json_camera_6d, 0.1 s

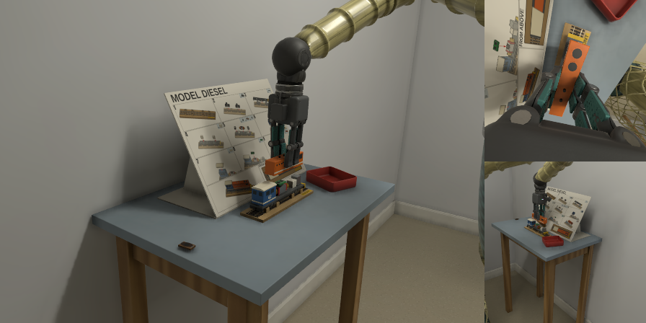R 102 -11 976, -3 96 27, 79 19 -58, 25. Camera 395, 1 -95 -30
{"arm": {"position": [0.102, -0.011, 0.976], "rotation": [0.607, -0.196, 0.770, 0.794, 0.192, -0.577], "gripper": 0.025}}

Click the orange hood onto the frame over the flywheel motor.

{"arm": {"position": [0.106, -0.005, 0.984], "rotation": [0.608, -0.201, 0.768, 0.793, 0.193, -0.578], "gripper": 0.016}}
